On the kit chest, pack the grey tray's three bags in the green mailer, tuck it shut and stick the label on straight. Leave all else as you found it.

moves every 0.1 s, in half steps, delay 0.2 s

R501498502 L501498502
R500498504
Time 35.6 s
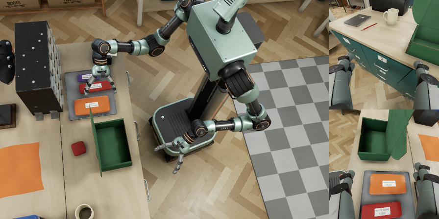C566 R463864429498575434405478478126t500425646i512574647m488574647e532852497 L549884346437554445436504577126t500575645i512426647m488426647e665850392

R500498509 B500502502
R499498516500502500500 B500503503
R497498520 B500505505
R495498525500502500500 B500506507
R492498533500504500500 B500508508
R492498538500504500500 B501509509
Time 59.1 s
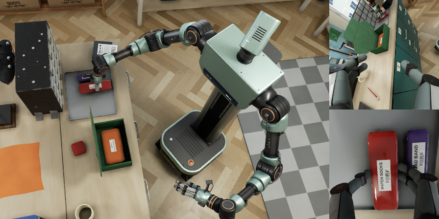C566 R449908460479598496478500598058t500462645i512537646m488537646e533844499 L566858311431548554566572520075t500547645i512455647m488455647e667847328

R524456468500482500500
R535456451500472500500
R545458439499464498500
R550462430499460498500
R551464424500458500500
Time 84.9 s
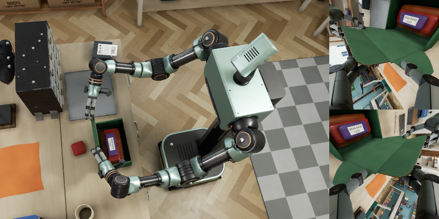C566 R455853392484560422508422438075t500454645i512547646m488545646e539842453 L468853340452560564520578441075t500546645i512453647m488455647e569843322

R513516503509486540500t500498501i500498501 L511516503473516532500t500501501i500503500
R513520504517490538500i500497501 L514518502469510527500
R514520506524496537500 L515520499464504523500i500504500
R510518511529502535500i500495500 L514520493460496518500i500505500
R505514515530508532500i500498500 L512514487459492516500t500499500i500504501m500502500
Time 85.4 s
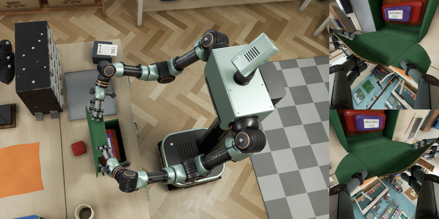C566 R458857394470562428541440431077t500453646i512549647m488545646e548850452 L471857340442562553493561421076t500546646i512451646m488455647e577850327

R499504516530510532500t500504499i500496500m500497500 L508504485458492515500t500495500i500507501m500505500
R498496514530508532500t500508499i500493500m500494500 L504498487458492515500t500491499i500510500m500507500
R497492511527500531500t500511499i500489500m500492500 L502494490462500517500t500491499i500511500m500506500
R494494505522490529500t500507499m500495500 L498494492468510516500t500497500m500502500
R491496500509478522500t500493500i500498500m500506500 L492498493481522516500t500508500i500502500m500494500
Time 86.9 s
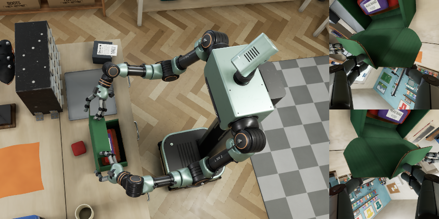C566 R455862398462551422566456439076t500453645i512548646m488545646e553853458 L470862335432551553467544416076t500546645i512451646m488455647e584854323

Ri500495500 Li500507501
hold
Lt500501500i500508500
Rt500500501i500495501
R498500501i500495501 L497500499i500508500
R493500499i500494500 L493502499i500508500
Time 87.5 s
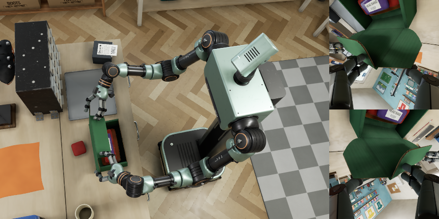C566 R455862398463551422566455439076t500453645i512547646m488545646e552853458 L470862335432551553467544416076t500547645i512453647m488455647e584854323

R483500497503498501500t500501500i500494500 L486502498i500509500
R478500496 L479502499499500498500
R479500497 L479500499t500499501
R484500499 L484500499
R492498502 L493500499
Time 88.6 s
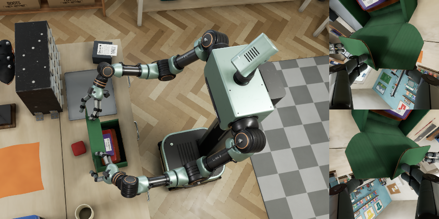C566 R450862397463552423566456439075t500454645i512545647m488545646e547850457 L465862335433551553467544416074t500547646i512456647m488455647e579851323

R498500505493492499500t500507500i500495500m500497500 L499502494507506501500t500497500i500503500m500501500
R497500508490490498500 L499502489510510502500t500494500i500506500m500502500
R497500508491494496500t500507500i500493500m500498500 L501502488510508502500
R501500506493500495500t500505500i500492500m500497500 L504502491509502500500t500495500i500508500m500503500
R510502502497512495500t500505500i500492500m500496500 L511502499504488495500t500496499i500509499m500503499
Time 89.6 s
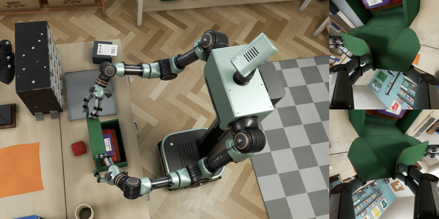C566 R452864398457551425555449434056t500463645i512537646m488535647e555854456 L467864335429551548480551416058t500538645i512463646m488464646e585855327

R520510469496514493500t500502500m500498500 L505510536505486497500t500495500
R517512467493500495500t500501501i500499501m500500501 L500514536509500500500t500498501i500501501
R516514469495490498500t500501500i500500501m500501501 L500514536504510500500t500499501i500501501m500500501
R516514474501484502500t500502500m500501501 L502514530497516499500m500499501
R519512484504484503500t500502500m500501500 L508512525496516502500t500498500
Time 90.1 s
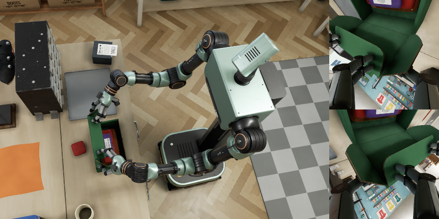C566 R458866392450552431543446428052t500464645i512533646m488533646e561858449 L470865342424552539494554416052t500537645i512467646m488468646e588858336

R521508492502486504500 L514510518497514504500t500498500i500500499m500499500
R521508496500490504500t500502500 L515508512499510503500i500499500
R516506496499492503500i500500499 L512508510501508502500t500498500i500499500
R511506495 L506506508
Ri500501500
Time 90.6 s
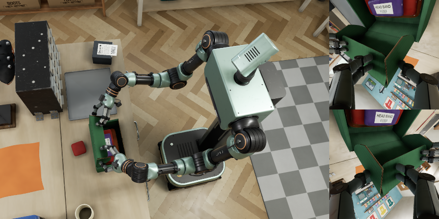C566 R462867391455552427553450432055t500461645i512533647m488534646e563858450 L473867346427552545483550415055t500539645i512467646m488467646e590859336

hold
hold
R509504495498496501500 L506506508500504500500
R517510498499490503500 L513510509499510503500
R526516502501484506500 L525518510496516505500t500497500
R533522503503480510500 L532524510492520506500
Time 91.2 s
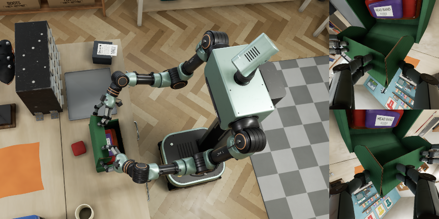C566 R463868391456551426556451433057t500461645i512535647m488534646e564859451 L474868346428551547480549415056t500540645i512467647m488466646e591859336

R538528503506478512500 L535528511488522508500
R538530505509478513500 L535530511487522509500
R536534504511478512500 L532532510483522506500
R533536503515480512500 L530534511482520505500
R528536502518482513500 L525536510479518504500
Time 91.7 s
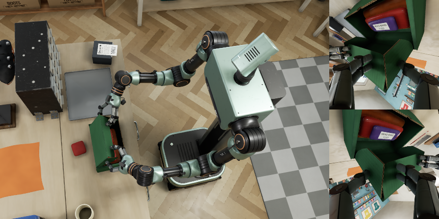C566 R472874393464552423572462441058t500460645i512535647m488535646e569861456 L483875348433552553462538415057t500540645i512467647m488465646e598862334

R525536501518482513500 L523538511477518503500
R520534499522484509500 L518534509477516498500
R517534498528484506500 L515534508474516493500
R513530495529484503500 L511530508472516489500
R510528497530486501500 L508526507474514489500
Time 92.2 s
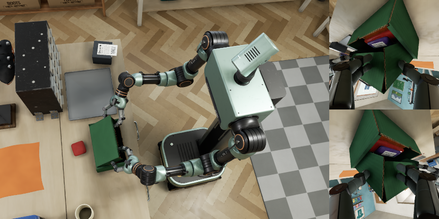C566 R478884395469563428583482448058t500460645i512535647m488535646e572862454 L489884349440563550449519416058t500540645i512467647m488465646e600863337

R509520495525488501500 L505520506479512490500
R506514495516492501500 L504514507486508494500
L501506506494504496500
R504500494502498499500
hold
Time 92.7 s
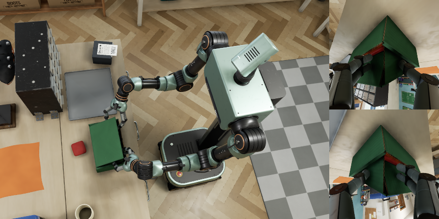C566 R480890396474576440588493453058t500460645i512535647m488536646e571861448 L491890349450576542442506419058t500541645i512467647m488465646e597862342

R502498495
Rt500503500m500499500 Lt500497500m500501500
R504500495500496500500t500501500 L501500506500504500500t500499500
Rt500499500i500501500m500501500 L503500505499504498500t500501500i500499500m500499500
R504502495503494501500t500498500i500503500m500502500 L504502507497506499500t500502500i500497500m500498500
R504502495504494500500t500498500i500504500m500504500 L504502507497506499500t500502500i500496500m500496500
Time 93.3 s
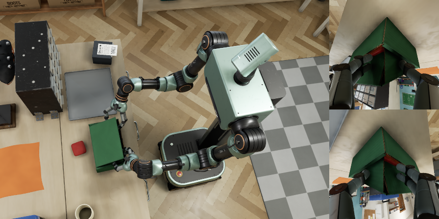C566 R481891396475577441589494454059t500459645i512535647m488536646e571861448 L491891349451577541441506419059t500542645i512467647m488465646e596862342

R505502497504494500500t500497500i500505500m500504500 L505502504496506497500t500503500i500495500m500496500
R506500499503494501500t500497500i500507500m500506500 L505502502497506499500t500502500i500492500m500493500
R509500509m500506500 L512500496t500501500m500493500
R511494517500498500500 L517494489500504500500
R506474517501498502500t500501500m500501500 L513474486498502501500t500499500m500499500
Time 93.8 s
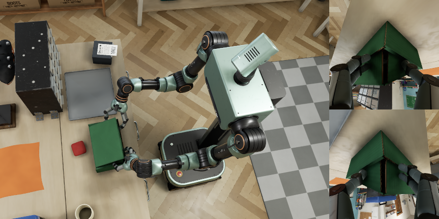C566 R482891396477578442591496458073t500452645i512541647m488542646e572861448 L493891350453578541438504422073t500548645i512460647m488458646e597862342

R498452514500498504500t500503500m500499500 L504452487498500505500t500497500m500501500
R490434507497500508500 L494436488499500507500
R481430503497500508500 L486430489499500507500
R469436496498500510500 L472436489498500510500m500501500
R460452491497500513500 L459452490497500513500t500499500
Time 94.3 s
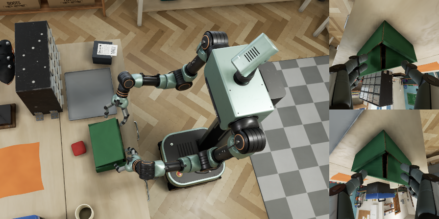C566 R481881399474577442591499459072t500455645i512543647m488544646e568861450 L493881346451577541437501423072t500546645i512457646m488456646e595861339

R460484491497500511500 L459482490497500511500
R470514493497500508500 L470514493497500508500
R487530497498500505500 L487530497
R504538500 L505538502
R515544503 L515544503
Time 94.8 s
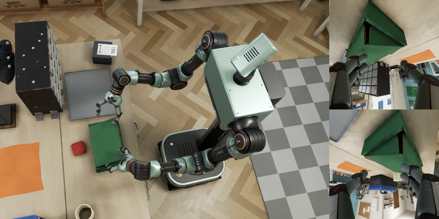C566 R471876397468573440591506459072t500455645i512543647m488544646e564859449 L484876343445574539437494423071t500545645i512457646m488456646e590859337

R515546503 L515548503i500499500
R511542503 L511542503
R508534503 L508534503
R505528502 L505528502
R504520500 L504520500i500498500
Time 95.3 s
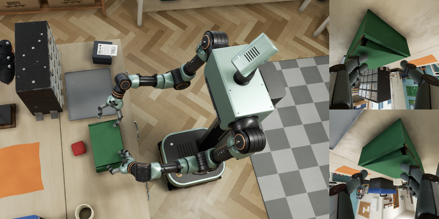C566 R473887398468573440591506459072t500455645i512543647m488544646e569861451 L486887344444573539437494423071t500545645i512457646m488456646e595861338

L504510500
R503502501 Li500498501
Li500497501
hold
R501500502t500504500i500496500m500496500 L502502499500500500500t500496500i500503500m500504500
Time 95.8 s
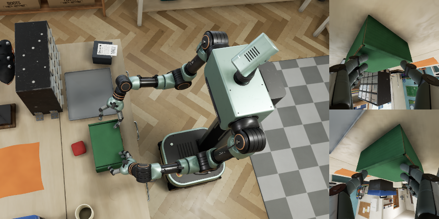C566 R474891398468573440591506459071t500455645i512542647m488544646e569861451 L487891344444573539437494422071t500545645i512458646m488456646e596861338

R501490506496504497500t500512500i500488500m500488500 L504492495503496496500t500495500i500505500m500505500
R502478513492508493500t500512500m500488500 L507478492508488489500t500495500m500505500
R505462522484514486500t500512500i500488500m500488500 L506458490518478478500t500495500i500505500m500505500
R507454532476520479500t500512500i500488500m500488500 L505448488527468468500t500495500i500505500m500505500
R513456543468526473500t500502500i500498500m500498500 L505450493533458459500t500495500i500505500m500505500
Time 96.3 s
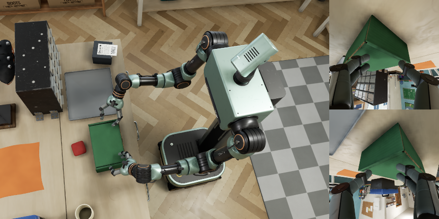C566 R474887401468571437588498453047t500467645i512531647m488532646e569861455 L487887343448575540445506417060t500539645i512463647m488461646e594861337

R517464552462532470500t500510497i500492498m500492498 L503458501540452451500t500495500i500505500m500505500
R523482558460534469500t500502500i500499500m500498500 L497474511543450449500t500495500i500505500m500505500
R525496562460532466500t500509498i500492499m500493499 L493488517543448449500t500495500i500505500m500505500
R527502562459532465500t500500501i500499501m500499501 L490492521543446447500t500495500i500505500m500505500
R528502560459534467500t500504499i500496499m500497499 L490494521543448447500t500495500i500505500m500505500
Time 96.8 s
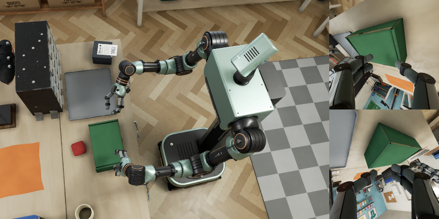C566 R479880415467556424565456438029t500477644i512522646m488523646e574860478 L487878344463579549498552414045t500532645i512470647m488469646e583855332

R528504560459534467500t500511497i500491498m500491498 L492494520543448449500t500495500i500505500m500505500
R528504560460532466500t500498501i500501500m500500501 L494496519543448449500t500495500i500505500m500505500
R530502559460534466500i500504501 L492496520545448448500t500495500i500505500m500505500
R529502557461534468500 L492496520543448449500t500495500i500505500m500505500
R529504557460532469500 L492494520543448447500t500495500i500505500m500505500
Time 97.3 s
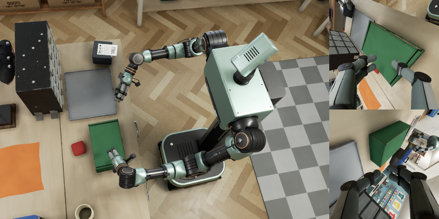C566 R486880431456538419526419448023t500480644i512519646m488520646e588853500 L484877350473571565562564455030t500524645i512477647m488476646e576850330

R530504559459534467500 L495496521544446446500t500495500i500505500m500505500
R528504560460534466500 L495496521543446447500t500495500i500505500m500505500
R528502555461532468500 L495498521542450450500t500495500i500505500m500505500
R526502552462530470500 L496498518540454455500t500495500i500505500m500505500
R522500543469526475500 L497496515532460461500t500495500i500505500m500505500
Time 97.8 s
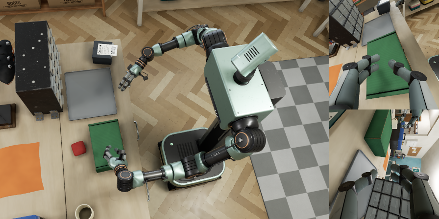C566 R492881448441525423485403480028t500477645i512522646m488522647e599842515 L482876356470556577594529515015t500516645i512484647m488483646e577851330

R516498528478518482500 L498496510524470472500t500495500i500505500m500505500
R511498517486512489500 L499498507516482483500t500495500i500505500m500505500
R506496508493506495500 L501498502507492492500t500495500i500505500m500505500
Lt500495500i500505500m500505500
L504498498500500500500i500504500m500505500
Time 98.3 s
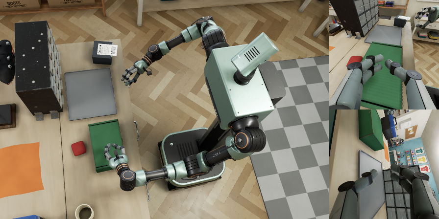C566 R496882455433521429469405501028t500477645i512522646m488522647e603836520 L481875359464549579591501541000t500509645i512492647m488490647e579853331

Lt500497499i500503499m500503499
Lt500490495i500509496m500508496
Lt500482490i500515493m500514493
Lt500481489i500516492m500514493
L504498498t500489494i500510495m500508496
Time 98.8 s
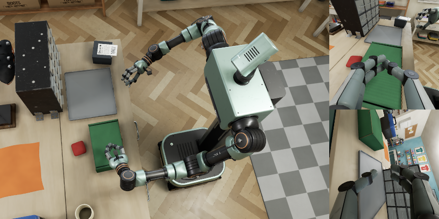C566 R496882455433521429469405501028t500477645i512522646m488522647e603835520 L481875359464549579591501541000t500503644i512497646m488496645e580853331

Lt500496498i500504498m500503499
L504496498t500501500i500499500m500499501
Lt500501500m500499501
L504498498
B499497500
B498490500
B496479500
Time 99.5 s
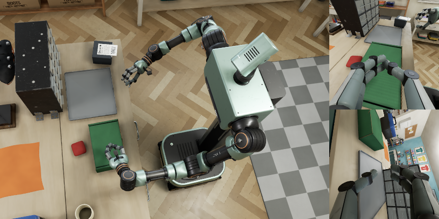C566 R496882455433521429469405501028t500477645i512522646m488522647e603836521 L481875359464549579591501541000t500504644i512496646m488495646e580853331

B494468501
B492459501
R503500510 B490450501
B489445501
Li500501500 B487438501
